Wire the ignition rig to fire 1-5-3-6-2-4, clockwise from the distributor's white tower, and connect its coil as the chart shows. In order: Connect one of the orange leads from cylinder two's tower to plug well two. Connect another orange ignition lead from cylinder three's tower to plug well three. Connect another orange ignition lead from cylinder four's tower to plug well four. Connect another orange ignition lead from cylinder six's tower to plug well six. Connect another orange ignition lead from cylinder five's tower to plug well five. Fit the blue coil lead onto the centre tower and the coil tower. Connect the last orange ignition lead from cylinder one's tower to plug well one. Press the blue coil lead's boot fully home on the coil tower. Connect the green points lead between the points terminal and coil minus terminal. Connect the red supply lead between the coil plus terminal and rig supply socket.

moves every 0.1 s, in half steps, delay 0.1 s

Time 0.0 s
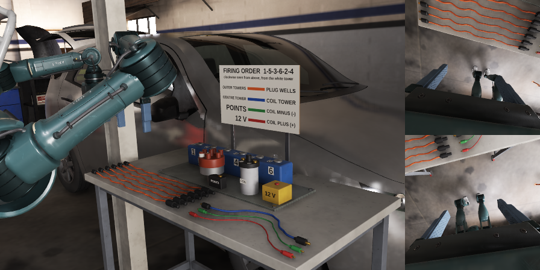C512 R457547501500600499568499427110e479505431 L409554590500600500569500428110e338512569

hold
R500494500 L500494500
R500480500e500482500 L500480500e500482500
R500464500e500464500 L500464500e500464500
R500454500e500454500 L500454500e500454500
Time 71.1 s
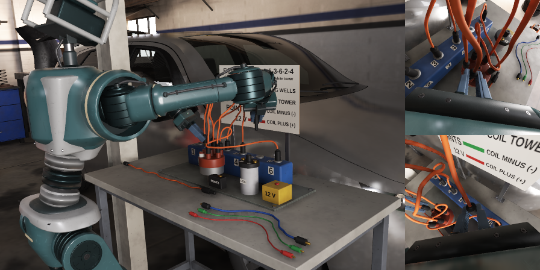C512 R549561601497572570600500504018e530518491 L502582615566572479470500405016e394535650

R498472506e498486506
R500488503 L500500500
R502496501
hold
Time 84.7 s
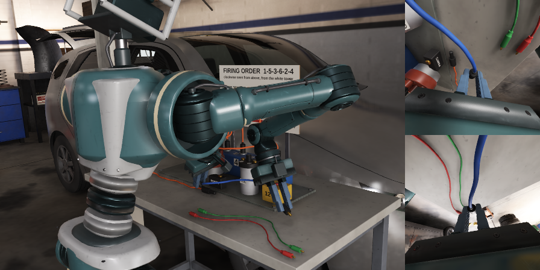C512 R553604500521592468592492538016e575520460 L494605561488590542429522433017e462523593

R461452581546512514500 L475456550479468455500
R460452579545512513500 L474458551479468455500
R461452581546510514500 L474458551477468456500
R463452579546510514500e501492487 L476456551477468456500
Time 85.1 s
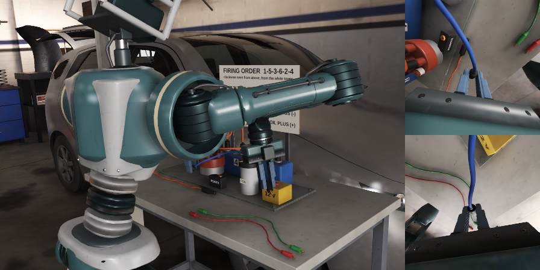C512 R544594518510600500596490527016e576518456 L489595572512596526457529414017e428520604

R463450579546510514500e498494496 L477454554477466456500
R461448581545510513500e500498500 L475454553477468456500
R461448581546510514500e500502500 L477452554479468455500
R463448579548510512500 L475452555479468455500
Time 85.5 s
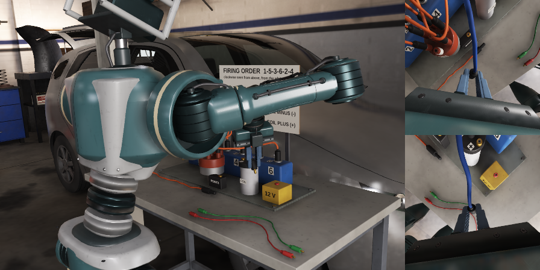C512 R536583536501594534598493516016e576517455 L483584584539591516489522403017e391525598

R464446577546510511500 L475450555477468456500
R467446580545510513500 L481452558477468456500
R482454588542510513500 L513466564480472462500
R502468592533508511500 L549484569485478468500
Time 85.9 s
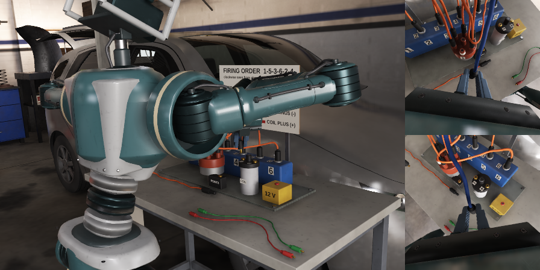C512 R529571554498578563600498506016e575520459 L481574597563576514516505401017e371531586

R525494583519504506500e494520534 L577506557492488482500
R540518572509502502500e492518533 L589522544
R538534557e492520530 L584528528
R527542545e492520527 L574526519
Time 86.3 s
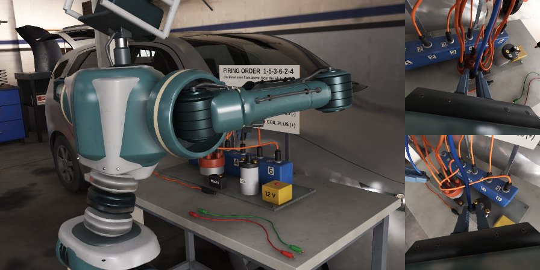C512 R536573570497572570600500504016e574524467 L499577607568572514521499402017e387527596

R516536533e493518523 L555518513e564486527
R508526521 L536512508
R505514507 L516504503
hold
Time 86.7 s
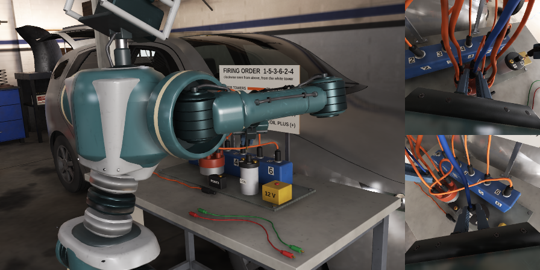C512 R538579575497572570600500504016e573528470 L507580609568572515521500402017e396525600

R502500501
hold
R500500500
hold
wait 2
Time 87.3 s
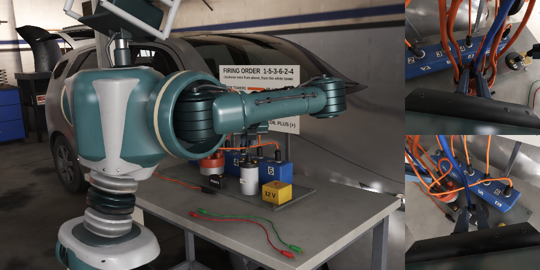C512 R538579575497572570600500504016e573528470 L507580609568572515521500402017e396525600

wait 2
R506504500 L503508500
R508508499 L506516500502500501500
R507510501 L504512498
R503512500 L501506498
R500522500 L500518500
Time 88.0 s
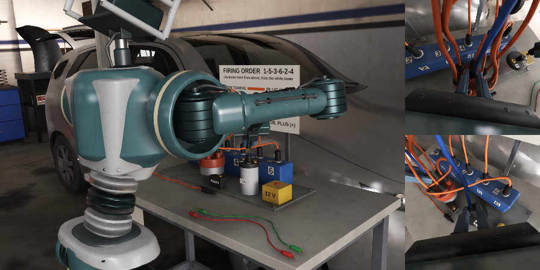C512 R539581575497572570600500504016e573529470 L508582609568572515521501402017e397525600

R500530500 L500530500
R500522500 L499526502
hold
hold
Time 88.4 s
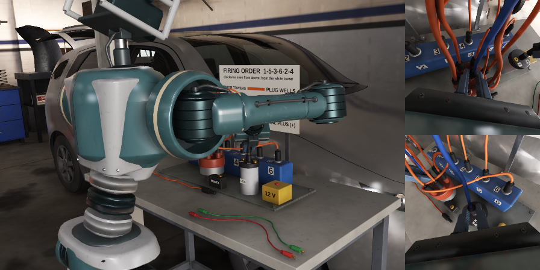C512 R539584575497571570600500504016e573531470 L508585609568571515521501402017e398527600

hold
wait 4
R500508500 L500514500
R500510500 L500522500
L500528500
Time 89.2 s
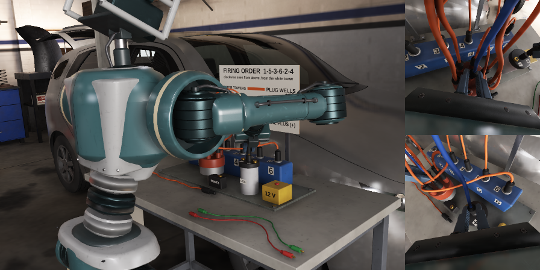C512 R539585575497571570600499504016e573532470 L508586609569571515521501402017e398527600

L500532500
R500506500 L500530500
R500502500 L500522500
L500512500
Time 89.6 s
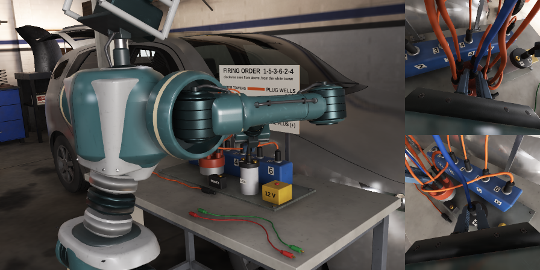C512 R539585575497571570600499504016e573532470 L508587609569570516521501402017e398528600

L500500500
L500498500
hold
hold
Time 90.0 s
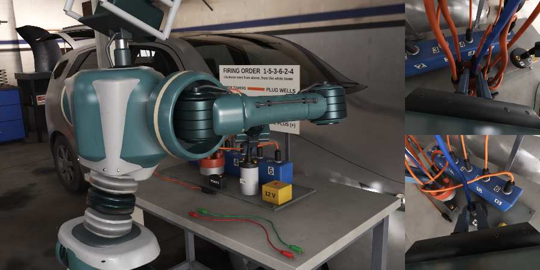C512 R539585575497571570600500504016e573531470 L508587609568572515521500402017e398527601

hold
hold
R500502500499500502510 L500498500500498500510
R500502500499500502507 L500498500500498500508
hold
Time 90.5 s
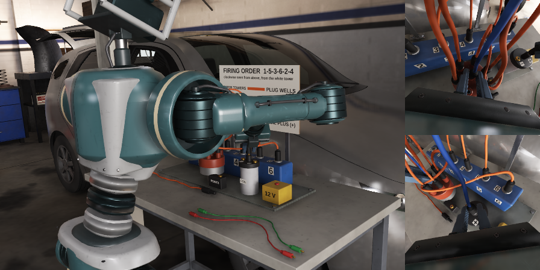C512 R539585575497572569600501504026e573531470 L508587609568572516522500402024e398527601

R500498500
R501490493 L493492496
R501478477 L480480493
R503464454 L460466489
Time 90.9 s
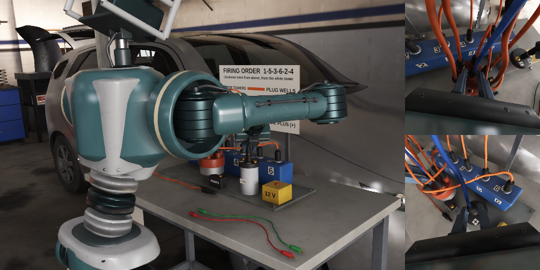C512 R539583573496572569600501504023e573530468 L506585609568572516522500402024e395527600

R504454429 L435456483500502500500
R504462413492496493515e514458432 L421460484503506508500
R505484406479486484500 L416478487507512522500
R506508415470478476500 L426502491511518533500
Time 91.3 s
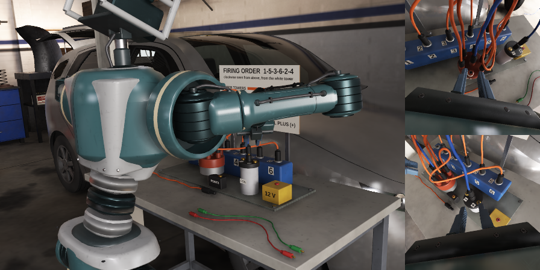C512 R540575555498576565600495509037e576522454 L490577605563576515518505402025e380528592

R507528432463474473500 L446524498511522542500
R508538443458474472500 L459534504514524547500
R509540447458474472500 L464538508514524547500
R509538447460472470500 L462536507514524547500e543480521
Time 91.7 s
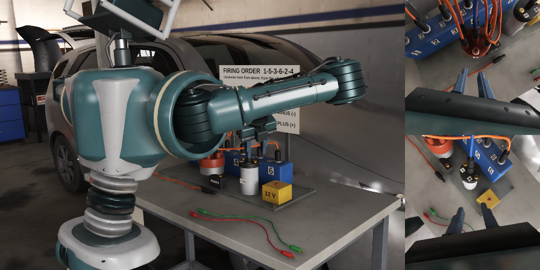C512 R542582541505591541593481531038e575516455 L479584605538591515497518402025e384527594

R509536447460472470500 L462532507514524547500
R511536445460472470500e486476541 L462530507516526549500
R512536447460472470500 L462532507516524549500
R511534448460474470500 L462530510514524547500
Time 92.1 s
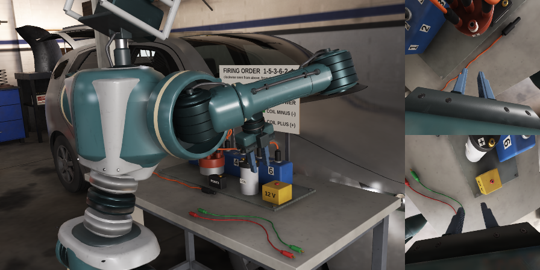C512 R544590529521597515578475557038e573512463 L471591607507597522471523407025e394522599

R511532448460474470500 L464530508514524547500
R511530448460472470500 L464528508514524547500
R514530448460472470500 L465526509516524546500
R512530450461474471500 L465526509516524546500
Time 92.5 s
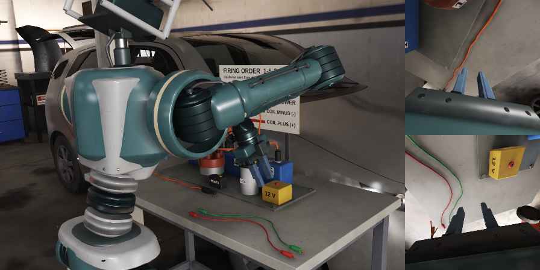C512 R547597518542591492558480579038e569511474 L463597609478591534447518417025e406521602

R511528451461474471500e470504559 L468528509516524546500
R510534458463476473500 L472534508513522543500
R508546470467478474500 L481542507512520537500
R506552481473482479500 L488546505511516530500
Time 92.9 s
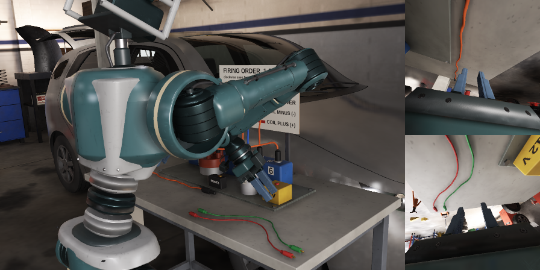C512 R549605509562576479539494592038e562515487 L457605610457576549430506429025e420524604

R504546493482488487500 L495540503507510522500e555520501
R501532496490494494500 L499526502504506511500e535508499
R500514497 L500510500502504504500e514504499
R500502500500498500500
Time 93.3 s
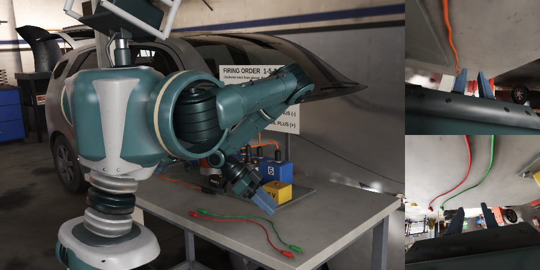C512 R550612507568569475534500594038e559522493 L456611611452569554426501433025e428527604

hold
L500500500
B500501500
B500504500
B501507500
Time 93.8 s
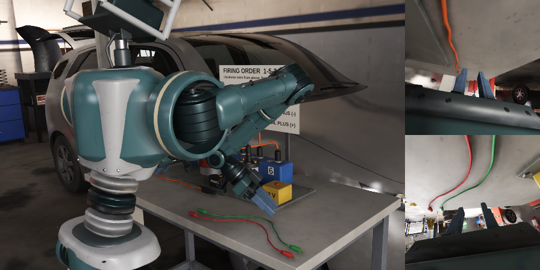C512 R550612508568569476533500594038e558522493 L456611611452569554425501433025e427527605

B502511500
B502514500
B502518500
B503521500
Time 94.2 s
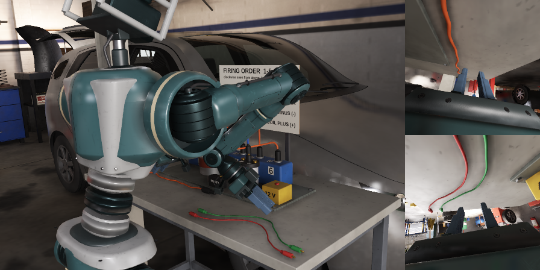C512 R547612512568569476533500594038e555522498 L453611615452569554426501433025e424527610

B504524500
B504527500
B504529500
B504532500
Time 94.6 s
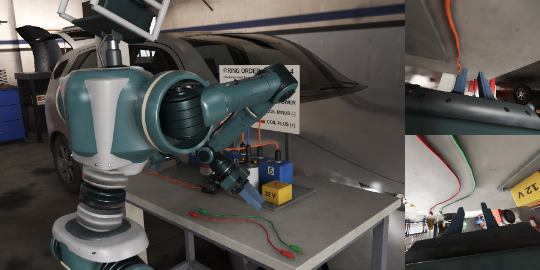C512 R540612521568569476533500594038e548522508 L447611624452569554426501433025e417527619

B504534500
B505535499
B505536499
B505537500
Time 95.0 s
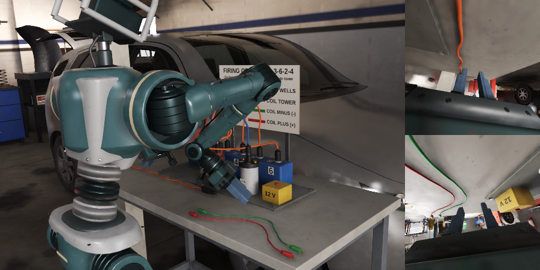C512 R532612534568569476533500594038e539522521 L438611637452569554425501433025e409527632

B505538500
B505538500
B505538500
B506538500
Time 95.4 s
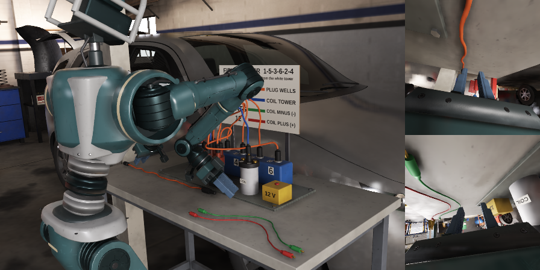C512 R522612547568569476533500594038e530522534 L429611651452569554425501433025e399527646

B506537500
B505536500
B504534500
B504532499
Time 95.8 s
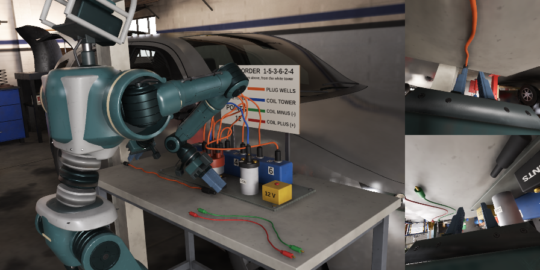C512 R513612561568569476533500594038e520522548 L419611664452569554425501433025e390527659

B504530500
B504528500
B504525500
B503522500
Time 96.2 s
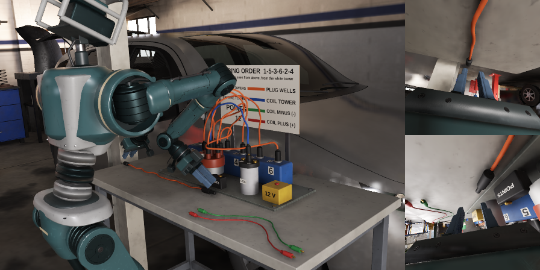C512 R505612572568569476533500594038e513522558 L412611675452569554425501433025e383527670

B502518500
B502515500
B502512500
B501508500
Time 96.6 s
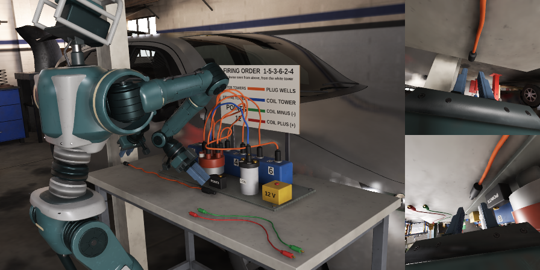C512 R501612578568569476533500594038e509522564 L408611681452569554425501433025e379527675

B500504500
hold
hold
hold
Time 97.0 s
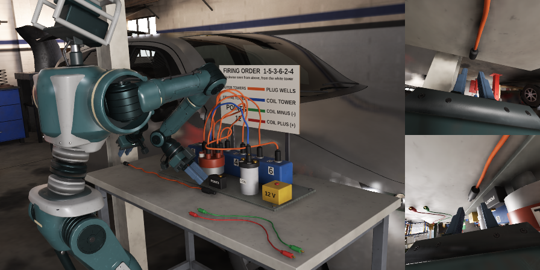C512 R500612579568569476533500594038e509522564 L407611682452569554425501433025e378527676

hold
R510518504 L510520498500498500500
R519536509e508538494 L518538495499496502500
R516544509500502500500e515550489 L517546496
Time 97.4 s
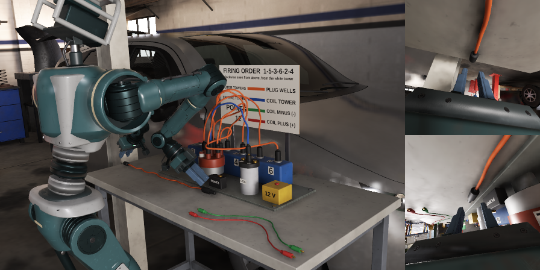C512 R502616580568569476533500594038e509525564 L409615682451569553426500432025e382530676

R506540502e507542495 L508542499e507540498
R500530500 L501532498
R499522502 L497524500
R502510501 L502508501
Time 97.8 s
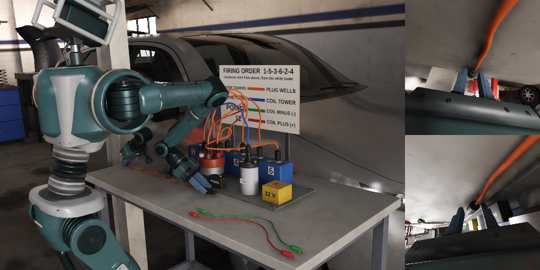C512 R503622580568569475534500594038e510532564 L410622682451569553427500432024e383536675

hold
L500506500498500499500
R500504500500500503462 L500506500498500499476
hold
hold
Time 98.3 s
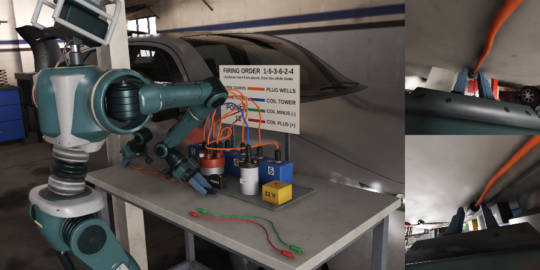C512 R502622580568569475534500594033e510532564 L410622682451569554427501432021e383536675

hold
hold
hold
hold
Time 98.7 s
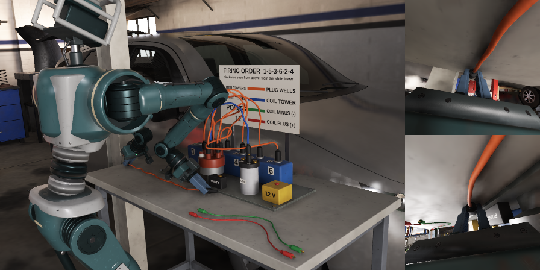C512 R502622580567569475534500594019e510532564 L410622682451569554427501432016e383536675

hold
R497484497503500500500 L497490497496500499500
R490462494509504502500 L498476496492498493500
R477444499519516506500 L501460496489496488500
R467440508529526509500 L504454493486496483500
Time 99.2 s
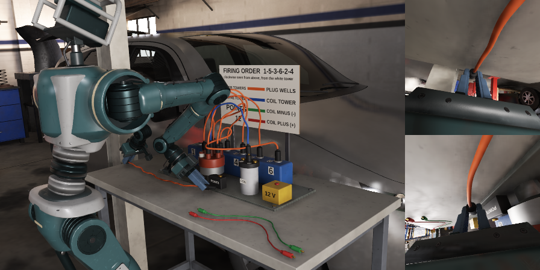C512 R500615580565573477539494592019e512527561 L410617681454574549427501431016e378533676

R464446519536532510500 L507462492483494477500
R465454525540536511500 L507474492481494476500
R464456527543538514500 L508478491480496474500
R464458527543536514500 L506478490481494476500
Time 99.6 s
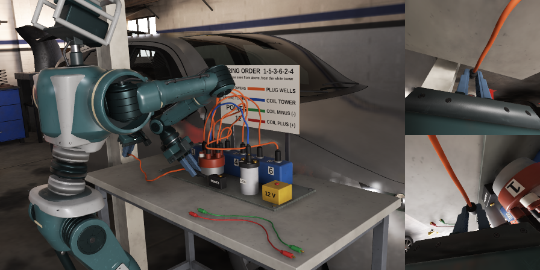C512 R492604585553584486563473573019e516522554 L411610679467587537431504428016e364528676

R464458529545536513500e511482478 L508478491481494476500
R465458531543538514500e509484481 L508478491480494474500
R464458535543538514500 L508478491480494474500
R467460538543536514500 L506478490480494474500
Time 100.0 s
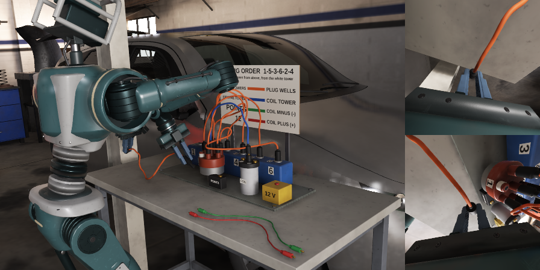C512 R484595592542591502583461541019e518519550 L413605677484596522435506424016e352527673

R469462542545536513500 L509476489480494474500
R472464544545538513500 L509474489480494474500
R474468549543536514500 L508476491481496476500
R475468553543536514500 L508476491481496476500
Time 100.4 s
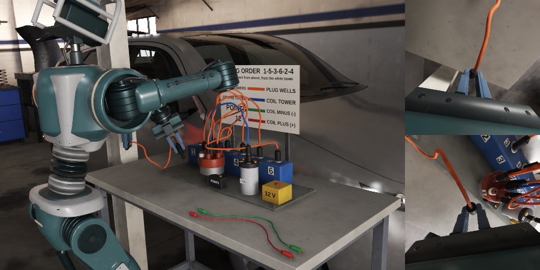C512 R477587602536591522593462502019e518519550 L415599675502600507439507421016e341527669

R478468555543536514500 L508474491481494476500
R478468555545536513500e489502519 L508474491480494474500
R477468554543536511500 L509474492480494474500
R480466557543538514500 L508472491481494476500
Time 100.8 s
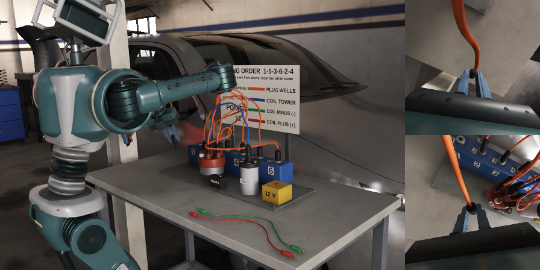C512 R472580614537584541591476466019e516520554 L416594673521598493444506417016e332529665

R491468572543538514500 L508470491481494476500
R503472588540534511500 L508472491480494474500
R525484602530524508500 L509472492481494473500
R544498610517512504500e484510521 L509472492483496474500
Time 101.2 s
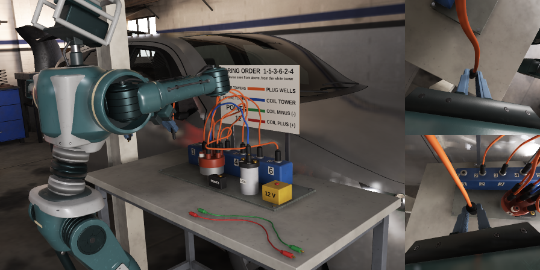C512 R473574632542573553580497441019e512524561 L418587671540590481449505414016e325531660

R557510608509504502500e487510518 L509470492481496476500
R561516601e486516519 L511470491480496477500
R559526591e482522524 L515468489483496480500
R557536581e480526525 L520468489486496483500
